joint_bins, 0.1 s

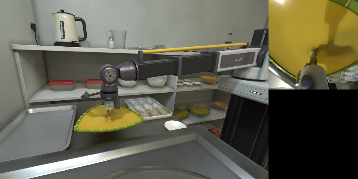R joints -1 84 176 161 0 -84 1, 862 10 52, 0 0 -100, 0 -100 0, 0. Torso joints 571. Camera 931 491 330, -32 -90 -28, -94 33 4

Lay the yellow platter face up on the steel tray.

129 129 133 133 128 127 127 0 128
